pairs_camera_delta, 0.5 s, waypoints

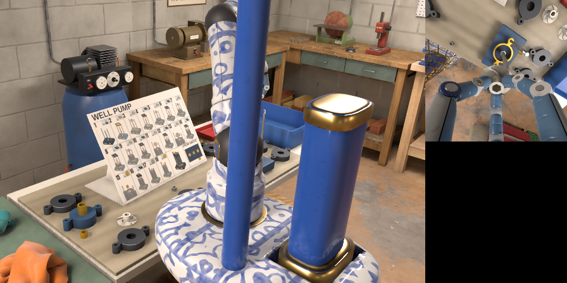R 135 -153 1484, -4 92 39, 64 -27 72, 20, tips 0 -17 146, 16 9 147, -16 9 147. Base. Camera 737, 4 -92 -40

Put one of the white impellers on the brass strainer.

position x=+21 y=-5 z=+19 rotation rx=+0.5 ry=+1.6 rz=+0.2 grip=-15 thumb thumb_x=+0 thumb_y=+3 thumb_z=-1 index index_x=-4 index_y=-2 index_z=-2 middle middle_x=+4 middle_y=-4 middle_z=-2 | base forward=+0 left=+0 turn_left=+0.0
